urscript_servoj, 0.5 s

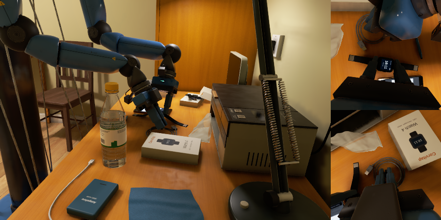R joints -41 8 71 -30 -58 60, 505 23 33, 57 -7 -82, -13 -99 0, 10. L joints 1 6 79 25 -88 81, 459 128 44, -4 -42 -91, -99 11 -1, 45. Torso joints 753. Base. Camera 745 -676 351, -29 90 -34, 95 32 4
servoj([-0.7092, 0.1403, 1.2401, -0.5269, -1.0108, 1.0462]) # right
rq_move(229) # right
servoj([0.0125, 0.1031, 1.3852, 0.4300, -1.5423, 1.4209]) # left
rq_move(133) # left
set_torso([0.753])
set_base([0.000, 0.000, 0.0000])

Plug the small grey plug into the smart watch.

servoj([-0.6132, 0.0239, 1.4549, -0.1360, -0.8872, 0.2426]) # right
rq_move(255) # right
servoj([0.0134, 0.1043, 1.3831, 0.4301, -1.5421, 1.4199]) # left
rq_move(159) # left
set_base([0.000, 0.000, 0.0001])
